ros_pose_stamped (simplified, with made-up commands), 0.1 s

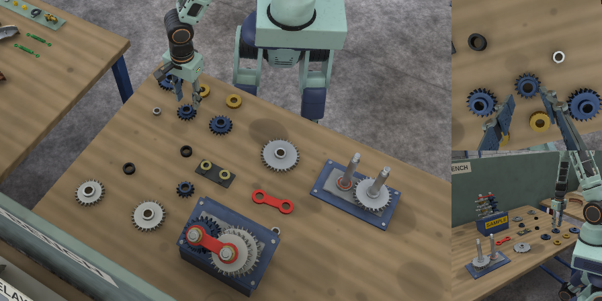R 283 -299 70, 1 0 -100, -46 -89 -1, 50. Base. Camera 1111 -132 1131, -52 -3 -85, -6 100 0
pose: {position: {x: 0.2830, y: -0.2990, z: 0.0700}, orientation: {x: -0.971, y: 0.238, z: -0.004, w: 0.002}}
gripper: {position: 0.0502}
base: {forward: 0.0000, left: 0.0000, turn_left: 0.000}

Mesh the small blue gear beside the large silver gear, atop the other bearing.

pose: {position: {x: 0.2869, y: -0.3042, z: 0.0578}, orientation: {x: -0.971, y: 0.238, z: -0.004, w: 0.002}}
base: {forward: 0.0000, left: 0.0001, turn_left: 0.000}
